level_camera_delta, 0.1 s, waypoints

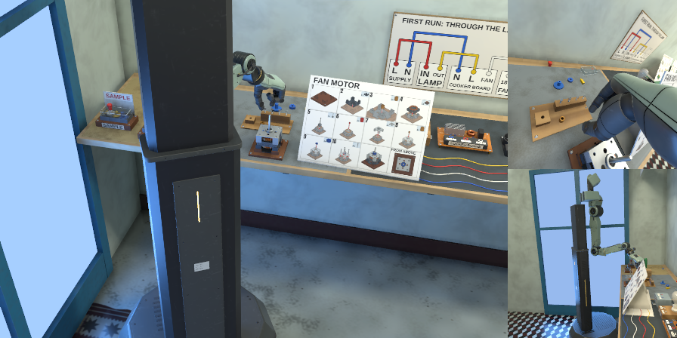R 60 1051 1877, -3 99 16, 86 -5 51, 12, tips 20 34 149, 21 77 150, 7 53 90, -13 48 80. Base. Camera 1183, 1 58 81, 100 -1 0

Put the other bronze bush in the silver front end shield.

R491537526504523502501t500499500i500501500m501500500r500500499 B500500500
